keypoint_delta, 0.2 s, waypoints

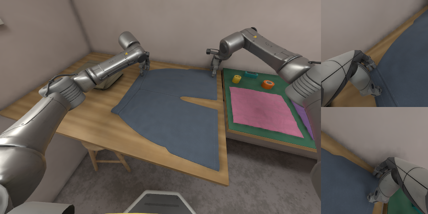R 330 421 685, 0 100 0, 28 0 96, 59, tips 12 13 134, 25 88 135, 6 88 135, -11 89 131. L -100 422 694, -1 100 0, -28 0 -96, 59, tips 12 -13 134, 25 -89 135, 6 -89 135, -11 -89 131. Base. Head 3 48. Camera 1227, 0 74 67, 100 0 0

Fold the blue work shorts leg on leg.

R500502500498500496500500505t500500500i500500500m500500500r500500500 L500502500t500500500i500500500m500501500r500500500 B500500500
